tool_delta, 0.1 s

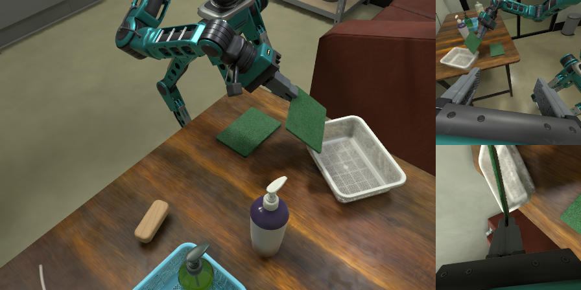R 145 577 675, 78 61 -14, -59 79 13, 4. L 386 421 1069, -71 45 -54, -48 25 84, 94. Camera 725, -2 74 67, 100 3 0

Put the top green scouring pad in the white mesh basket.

R524477531500482487496 L500500500500500500500
